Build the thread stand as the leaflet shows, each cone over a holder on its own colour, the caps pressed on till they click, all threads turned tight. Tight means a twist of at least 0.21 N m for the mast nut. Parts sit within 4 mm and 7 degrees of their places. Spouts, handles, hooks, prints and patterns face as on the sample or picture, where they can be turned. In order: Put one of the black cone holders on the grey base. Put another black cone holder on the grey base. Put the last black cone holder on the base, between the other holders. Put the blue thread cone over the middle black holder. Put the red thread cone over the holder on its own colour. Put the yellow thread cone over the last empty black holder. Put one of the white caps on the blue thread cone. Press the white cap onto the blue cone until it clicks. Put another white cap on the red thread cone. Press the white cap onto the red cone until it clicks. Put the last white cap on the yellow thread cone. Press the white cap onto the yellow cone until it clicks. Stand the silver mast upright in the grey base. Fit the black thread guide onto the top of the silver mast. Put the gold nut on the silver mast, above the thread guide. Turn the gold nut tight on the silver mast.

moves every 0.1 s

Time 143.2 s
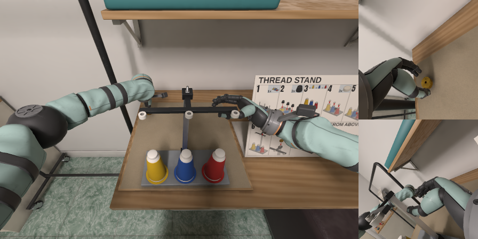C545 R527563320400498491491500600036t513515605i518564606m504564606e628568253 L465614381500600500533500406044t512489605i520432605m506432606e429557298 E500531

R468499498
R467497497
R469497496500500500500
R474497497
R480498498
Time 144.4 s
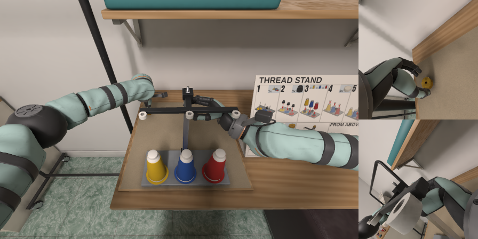C545 R508562319400495494494500600036t513515605i518564606m504564606e619559270 L465614381500600500533500406044t512489605i520432605m506432606e429556298 E500531

R499498499t500504500i500496500m500496500 L500505498t500496500i500503500m500504500
R499498499500499500500t500506500i500494500m500494500 L500511498i500502500m500502499
Ri500494500 L499512498t501490499i500504500m500505499
R499498499500501500500t500505500i500494500m500494500 L499510498t500499500i500501500m500501500e506505500
Rt500505500i500494500m500494500 L499505499t500494499i500504500m500504500
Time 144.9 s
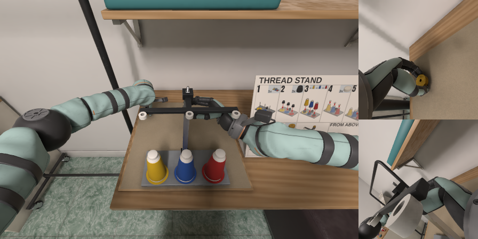C545 R508562319400495494494500600022t513522605i518556606m504557606e619559270 L465620381500600500533500406034t513483604i520436605m506436605e430559298 E500531

Rt500505500i500493500m500494500 Lt500503500i500501500m500500501
Rt500505500i500493500m500494500
Rt500505500i500494500m500494500 Lm500499500
Rt500504499i500497499m500499499
Rt501510497i499494497m500498498
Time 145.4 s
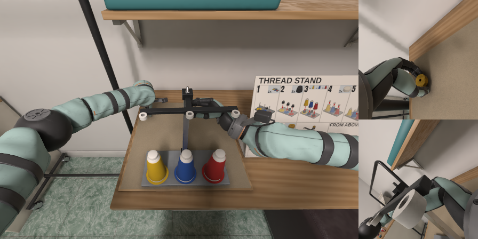C545 R508562319400495494494500600013t513525605i518550606m504551606e619558270 L465620381500600500533500406036t513485604i520437605m506437605e430559298 E500531

Rt501516494i499490495m500496497 Lt500495500i500505500m500505500
Rt501517494i499489496 L500498498500499500500
Rt501517494i500488496m500494498 Lm500505500
Lt500496500i500504500m500505500
Lt500501500i499500500m500501500
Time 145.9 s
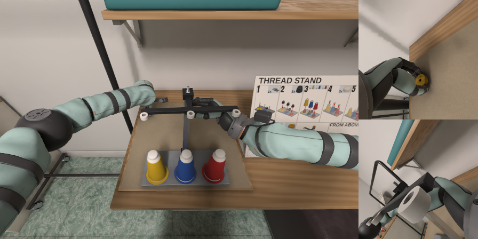C545 R508562319400495494494500600011t513527604i518550606m503551605e619558270 L465620381500600500534500406027t513481604i520442605m506442606e431559298 E500531

Lt500493499i499503500m500503499
Lt501486496i499505498m499506497
Lt501481495i499508498m499508497
L500493497
L502482494500499500500t501483495i499509498m500509497
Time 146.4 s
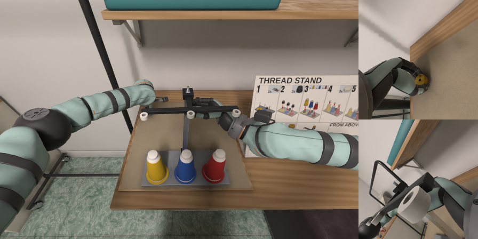C545 R508562319400495494494500600011t513527604i519550606m503550605e619558270 L465618380500600500534500406023t513478604i519442605m505443605e430559298 E500531

L507471487500497500500i499510498
L513464479500495500500
L516460474500494500500
L518458472500494500500e499473500
L519458471500493500500e503471499
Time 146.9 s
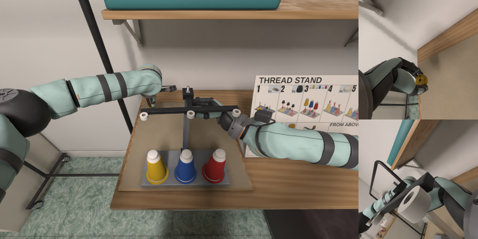C545 R508562319400495494494500600011t513527604i519550606m503550605e619558270 L473599368500600501543501410023t513479604i520443605m505443605e426547298 E500531

L519459471499493500500e506471498
L518458471499493500500e509472498
L518458471499493500500
L519458471499494500500
L519459471499494500500
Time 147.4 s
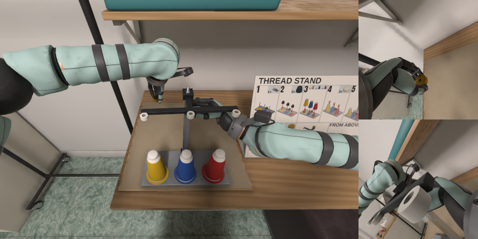C545 R508562319400495494494500600011t513527604i519550606m503550605e619559270 L483577354500600501554500416023t513479604i520443605m505443605e430531296 E500531

L518459471499493500500
L518458471499493500500
L519458470500493500500
L519458470500494500500
L519458471499494500500
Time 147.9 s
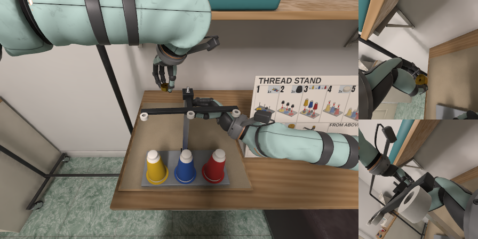C545 R508562319400495494494500600011t513527604i519550606m503550605e619559270 L493556338500600501564500423023t513479604i520443605m505443605e439511290 E500531

L519458471499493500500
L518459471500493500500
L518460471500494500500e527468473
L518466470500494500500
L518478470500494500500
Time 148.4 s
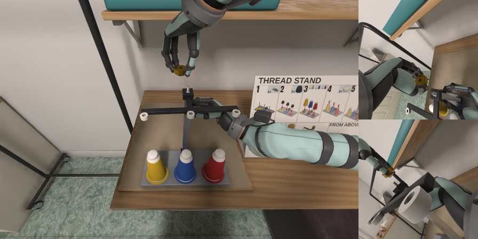C545 R508562320400494494494500600011t513527604i519550606m503550605e619559270 L503537324500600500572500431023t513479604i520443605m505443605e452493276 E500531

R499499499 L514494477500495500500
L506509489499496500500
L500513497499497500500
L498507500
hold
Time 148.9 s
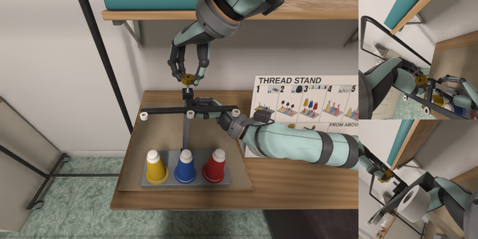C545 R508562320400495494494500600011t513527604i519550606m503550605e619559270 L507540319500600500577500436023t513479604i520443605m505443605e457491272 E500531

hold
hold
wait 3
Rt501517494i498487495
hold
L498498499
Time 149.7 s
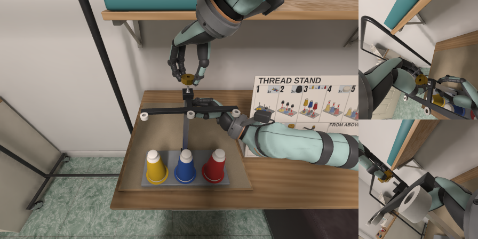C545 R508562320400495494494500600011t513527604i518550606m503550605e619559270 L507540319500600500576500435023t513479604i520443605m505443605e457491273 E500531

hold
L498499499
hold
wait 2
L500500499501500500500
L500502500502500500500
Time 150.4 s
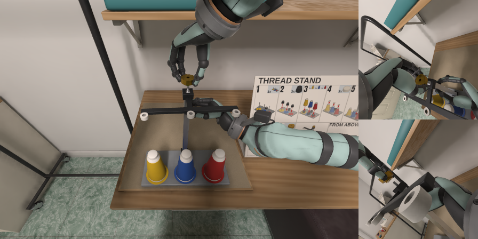C545 R508562320400495494494500600011t513527604i518550606m503550605e619559270 L507540319500600501576501436023t513479604i520443605m505443605e456491273 E500531

L500503500502500499500
L500503500502500499500
L499503499
L499503499
L499503499
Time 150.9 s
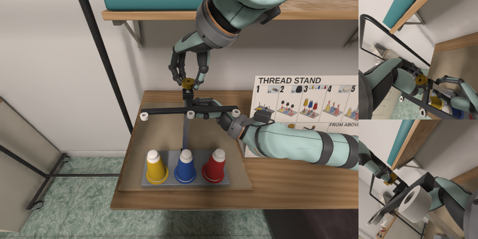C545 R508562320400495494494500600011t513527604i518550606m503550605e619559270 L507543319500600503576502435023t513479604i520443605m505443605e456492273 E500531

L499504499
L499504499
L499503498
hold
L499498499
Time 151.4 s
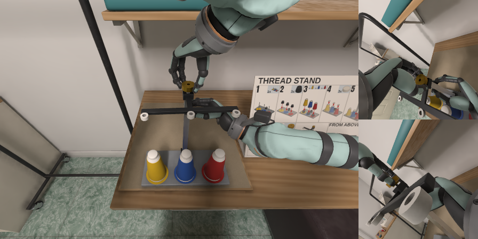C545 R508562320400495494494500600011t513526604i518550606m503550605e619559271 L507544319500600503576502436023t512478604i520443605m505443605e456493274 E500531

hold
hold
hold
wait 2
Lt503482495i499510497
Le499505505
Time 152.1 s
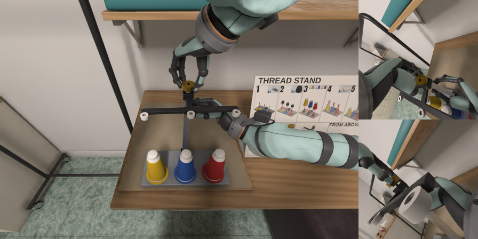C545 R508562320400495494494500600011t513526604i518550606m503550605e619559270 L507544319500600503576502436023t513478604i520443605m505443605e456493274 E500531

Le497509510
L498499499e497510511
L497499499499501500500
L497498499497503500500
L498497499498505500500e497501501
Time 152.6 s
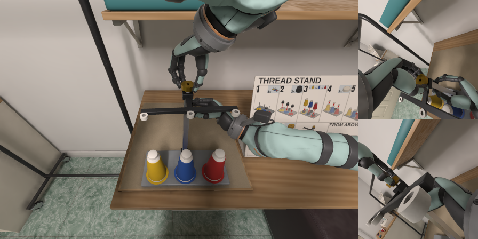C545 R508562320400495494494500600011t513526604i518550606m503550605e619559270 L507544319500600500574500433023t514479604i520443605m505443605e454495277 E500531

L498498499499510500500e493499500
L498498498500526500500
L499498498500542500500t500481494i498510497
L498498499500549500500
L497498500500550500500
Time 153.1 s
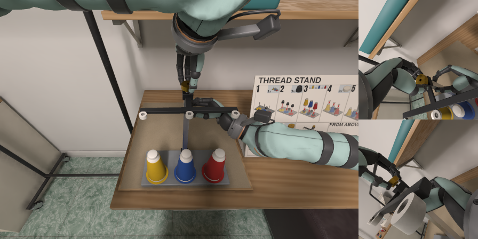C545 R508562319400495494494500600011t513526605i518549605m503550605e619558270 L507544319500600500519500402023t514479604i519443605m505444605e439502284 E500531

L498499499500550499500
L499498499500550499500e466553522
L499498499500550499500
L499498499500550500500
L499498499500549500500
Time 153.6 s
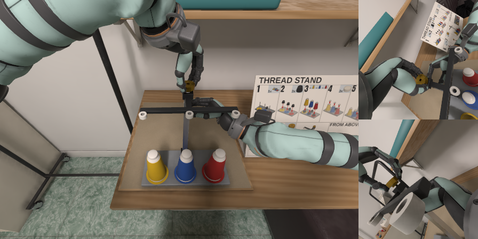C545 R508562319400495494494500600011t513526605i518549605m503550605e619558270 L507544319499600500432500427023t514479604i519443605m505443605e424527293 E500531

Rt500517494i499489495m501496498 L499498499499550500500t499481494e503542511
L499498499500550500500
L499499499500550499500e521529509
L500498499500550500500
L500498499500549500500
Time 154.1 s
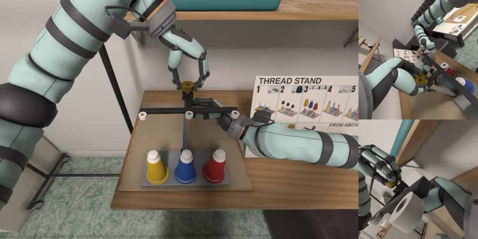C545 R508562320400495494494500600011t513526604i517549605m504550605e619559270 L507544319500600499401500512023t513478604i519443605m505443605e431544298 E500531

L500498499500549500500
L499499500501546500500e536493502
L499499500501528500500
L499499500501509500500
hold
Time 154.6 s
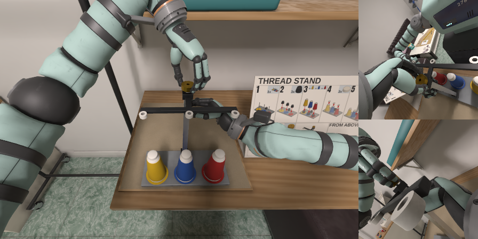C545 R508563320400494494494500600011t513527604i517550605m504551605e619559270 L507545320501600500421501561023t513478604i519443605m505443605e443541299 E500531

hold
L499498498t500491498i500506499m500505499e505503501
Lt499500500i500501500m500501500
L499498498500496501500t500501500i500499500m500499500
L499498498500490501500t500501500i499498500m500498500
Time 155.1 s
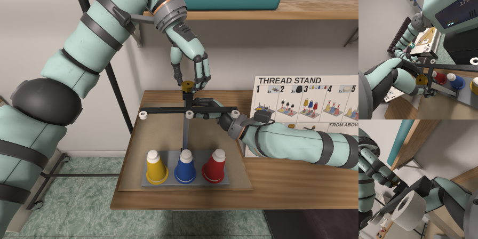C545 R508562320400495494494500600011t513527604i517550605m504551605e619559270 L507544319500600500419500559026t512480604i520441606m505442606e443542299 E500531

L498499498500473500500t500502500i500498500m500498500
L498499498500456500500t500502500i500497500m500498500e476517500
L498499499500448500500t500504500i500496500m500496500
L499498499500447499500i500498500m500497499e474501497
L499498498500447499500
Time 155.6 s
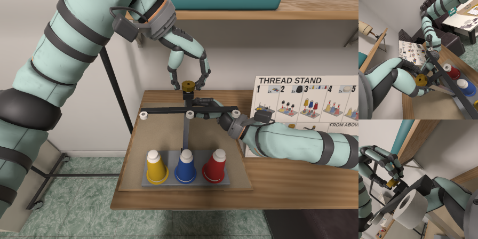C545 R508562319400495494494500600011t513527604i517550605m504551605e619558270 L507544319500600500403499476034t512484604i519437606m505437605e431546299 E500531

L499498498500447500500e483480495
L500499499500447500500
L500499499500447500500
L500498498500447500500i501500500m500501500
L500498498501446499500e518448486
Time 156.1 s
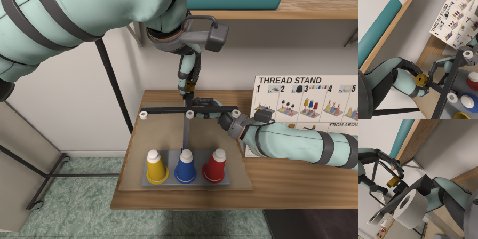C545 R508562319400495494494500600011t513527604i517550605m504551605e619559270 L506544319499600499469499405035t512484604i520437606m505437605e427525294 E500531

L500498499501446499500
L500498499500447500500
L500498499500447500500
L500498499500447500500
L499498499501446500500e556467466
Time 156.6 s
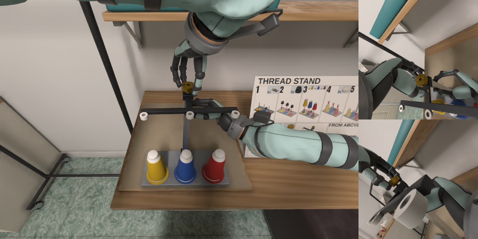C544 R508563320400494494494500600011t513527604i517550605m504551605e619559271 L507545319500600499564499423035t512484604i520437606m505437605e447498281 E500531

L498498500501450500500
L498498500501470500500
L498499500501490500500
hold
hold
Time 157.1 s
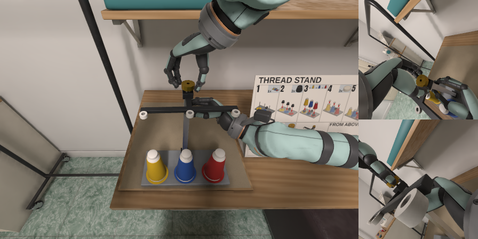C545 R508562320400495494494500600011t513527604i517550605m504551605e619558270 L506544319500600501588500453035t512484604i520437606m505437605e462492272 E500531

L499498498t500497500i500504500m500502500
L500498498t500495500i500506500m500504500
Li500506500m500504500
L499499499500501500500t500501500i500505499m500504500
L499499499500504500500i500502499m500504500
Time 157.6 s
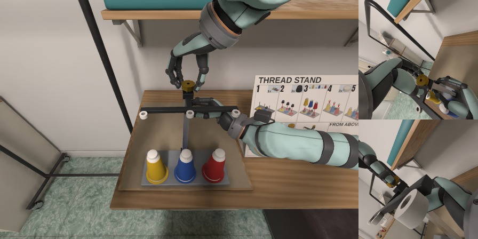C545 R508562320400494494494500600011t513527604i517550605m504551605e619558270 L507544319500600501588500452027t512482604i520443606m505442605e462492272 E500531

L499499499500510500500t501496499i499503499m500501500
L499499499499527500500t501489498i499506499m500502499
L498499498499544500500
L497499499500552500500m500502499
L498499499500553499500t500489498i499508498m500503499
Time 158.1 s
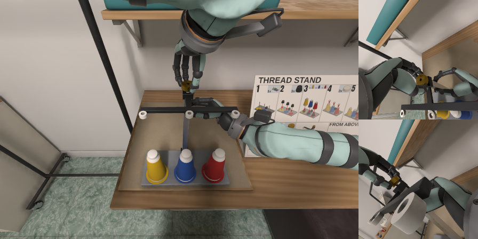C545 R508562320400495494494500600011t513527604i517550605m504551605e619558271 L507544319500600500536500407024t513480604i520443606m505443604e444497280 E500531

L499499499500553499500t500488497i499509497m500504498
L499499499500554499500t500486496i498511497m500505498e458552527
L499499499500553500500t501484496m500506498
L498499499500553500500t501482495i498512497m500507498
L499499499499553500500t501483495i499513496
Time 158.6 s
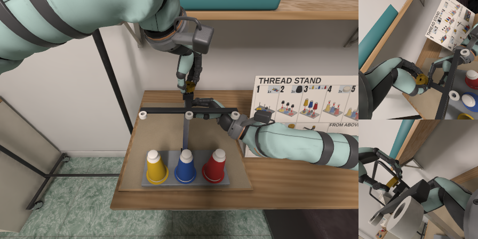C545 R508562319400495494494500600011t513526604i517549605m504550605e619559270 L507544319500600500441500419023t513478604i520442606m505444604e424522292 E500531

Ri500489497m499496499 L499499499499554500500e496547513
L499499499500554500500
L500499499500554500500
L500499499500554500500
L500498499500553500500e530511507
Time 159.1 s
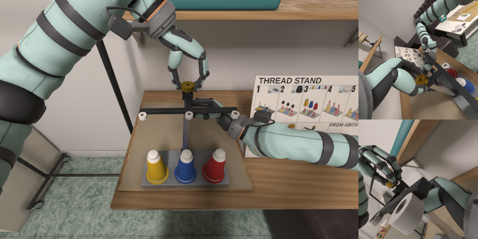C545 R508562319400495494494500600011t513526604i517549606m503550605e619559270 L506544319500600499400500508023t512479604i521443605m505444605e428540297 E500531

L500498499501553500500
L500499500501549500500
L500500500501530499500e526494502
L499499499501510500500
Lt502486496i498511497m500505498
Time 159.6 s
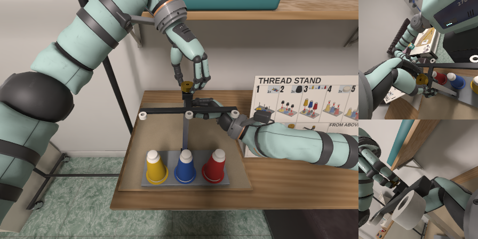C545 R508562320400494494494500600011t513526604i518550606m503550606e619559270 L507545320501600500421500561023t512478604i521443605m505444605e441539299 E500531

Lt502484496i497512497m500506498
Lt502487496i498510497m500505498
L499499498t500496499i500504499m500502499e504504501
Lt500501500i501500500m500499500e505507501
L499498498500496500500t500501500i500499500m500499500
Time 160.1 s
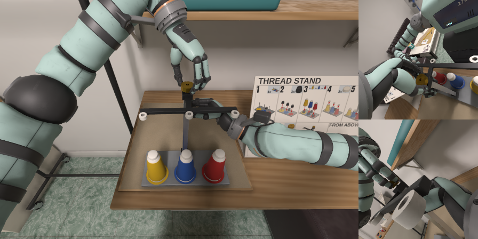C545 R508563320400494494494500600011t513526604i518550606m503550606e619559270 L507545319500600500420500560026t512480604i521442606m505442605e442540299 E500531

L499498498499490500500t500501500i500498500m500498500
L498499498499473501500t500502500i500498500m500498500
L498499498500456501500t500504500i500496500m500496500e473513499
L498498498501448500500
L498498499501447499500t500502500
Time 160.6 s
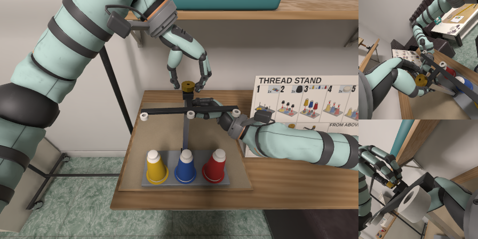C545 R508562319400495494494500600011t513526604i518550606m503550606e619559270 L506545319499600500400499495034t512484604i521437606m505438605e432544298 E500531

L499498499500447499500e477488494
L500499498500447499500
L500499498500447500500i499500500
L500498499500447500500e502459491
L500498499500447499500
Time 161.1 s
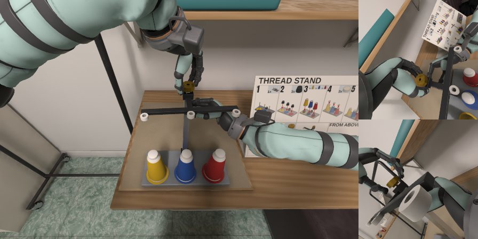C545 R508562320400495494494500600011t513526604i518550606m503550606e619559270 L507545319499600500450499413034t512484604i520437606m505438605e424528294 E500531

L500498499500447499500t501500501
L500498499500446500500
L500498499500446500500
L500498498501447500500m500499501e546458476
L500498499501447500500
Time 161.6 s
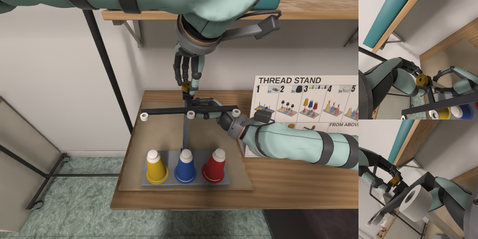C545 R508562320400494494494500600011t513526604i518550606m503550606e619559270 L506545319500600500538500408035t513484605i520437606m505437605e442501283 E500531

L500499499500447500500
L499499499500450500500
L499498499501469500500
hold
L497499499500499500500
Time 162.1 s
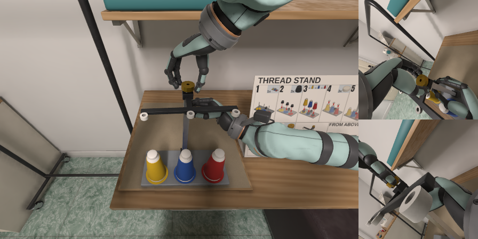C545 R508562320400494494494500600011t513526604i518550606m503550606e618559271 L506544319500600500588500453035t513484605i520437606m505436606e462492272 E500531

hold
L499499499
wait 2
L499499499
L499499499
hold
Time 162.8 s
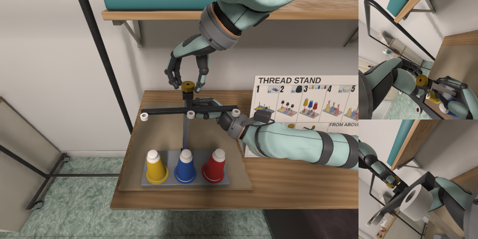C545 R508562320400495494494500600011t513526604i518550606m503550606e619559270 L507545319500600500588500452035t513484605i520437606m505436606e462492272 E500531

hold
Lt500493500i500506500m500506500
hold
L499498498500501500500t500494500i500506500m500506500
Lt500497499i500501499m500501499
L499498499500504500500t501489497i499505499m500504498
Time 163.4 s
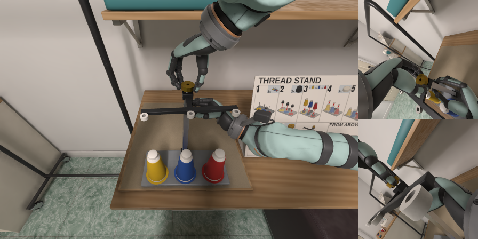C545 R508562320400494494494500600011t513526604i518550606m503550606e619559270 L507544319500600500588500452026t513480605i520442606m505442606e462492272 E500531

L499498499500510500500t501482495i499508498m500507497
L499499499500526500500t501479493i498510497m500509497
L498499499500544500500
L498499499500552499500t501480493i499511497m500509497
L498498499500553499500
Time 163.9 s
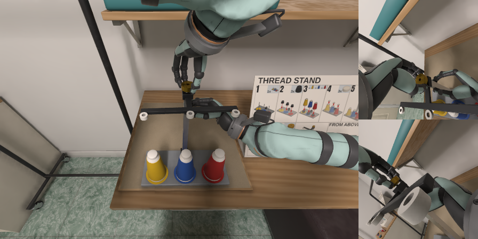C545 R508562320400495494494500600011t513526604i518550606m503550606e619559271 L507545319500600500545500411023t513477604i520442605m505443605e445497280 E500531

L498498499500553499500
L499498499500554500500e457552527
L499498499499554500500
L499498499499553500500
L499499499500553499500
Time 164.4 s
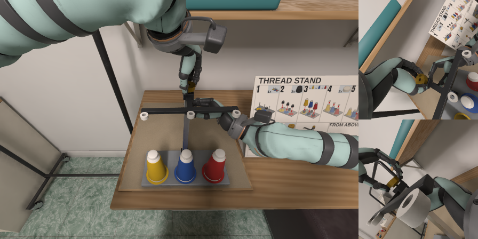C545 R508562319400495494494500600011t513526604i518549606m503550605e619559270 L507545319499600500449499414023t513477604i521442605m505442605e424522292 E500531

L499498499500554499500
L499498499500554500500e508540512
L500499499500554500500
L500498499500553500500
L500498499500552500500
